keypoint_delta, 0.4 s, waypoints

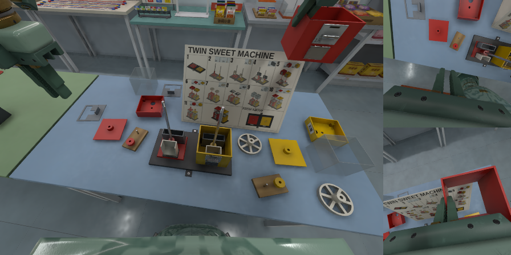R 274 125 428, 10 86 50, 98 -1 -19, 4. L -285 196 239, 0 100 -1, 99 0 -14, 14. Base. Head 0 54. Camera 497, 0 81 59, 100 0 0

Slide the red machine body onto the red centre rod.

R359488442502501498494501501 L500500499500500501500500501
